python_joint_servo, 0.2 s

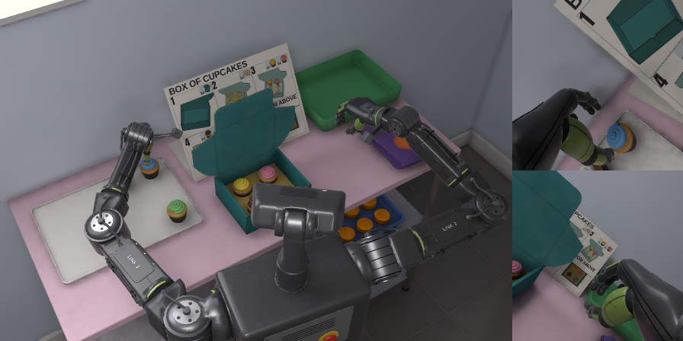R joints 30 85 -11 110 87 -47 6, 504 -386 207, 40 13 -91, 87 27 42, 22, tips 15 28 125, 24 65 125, 6 65 126, -10 40 66, -21 39 59. L joints 89 23 -82 56 63 -57 27, 723 150 105, 13 4 -99, -98 18 -12, 68, tips 14 -5 125, 24 -89 126, 6 -89 126, -10 -40 66, -21 -39 60. Torso joints 363. Base. Camera -599 313 1422, 63 -24 -74, -37 -93 -1
right.servo_j([0.524, 1.483, -0.195, 1.915, 1.510, -0.828, 0.108])
right.gripper.move(0.022)
right.move_thumb(0.015, 0.028, 0.125)
right.move_index(0.024, 0.065, 0.125)
right.move_middle(0.006, 0.065, 0.126)
right.move_ring(-0.010, 0.040, 0.066)
right.move_little(-0.021, 0.039, 0.059)
left.servo_j([1.554, 0.393, -1.425, 0.980, 1.097, -0.994, 0.480])
left.gripper.move(0.068)
left.move_thumb(0.014, -0.005, 0.125)
left.move_index(0.024, -0.089, 0.126)
left.move_middle(0.006, -0.089, 0.126)
left.move_ring(-0.010, -0.040, 0.066)
left.move_little(-0.021, -0.039, 0.060)
torso.move(0.363)
base.move(0.000, 0.000, 0.000)

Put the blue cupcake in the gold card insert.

right.servo_j([0.525, 1.483, -0.194, 1.916, 1.510, -0.828, 0.109])
left.servo_j([1.551, 0.391, -1.428, 0.981, 1.085, -0.984, 0.487])
left.move_thumb(0.015, -0.005, 0.125)
left.move_middle(0.006, -0.088, 0.126)
